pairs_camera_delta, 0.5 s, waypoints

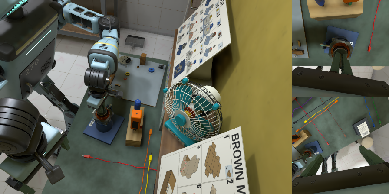R -237 169 495, -9 59 80, -45 69 -56, 110. L -197 54 904, -8 59 81, -38 73 -57, 8. Base. Camera 943, 9 -59 -81

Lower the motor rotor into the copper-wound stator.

R: position x=+0 y=+0 z=+0 | L: position x=-2 y=+12 z=+17 rotation rx=-0.1 ry=+0.0 rz=+0.0 grip=-8 | base forward=+0 left=+0 turn_left=+0.0
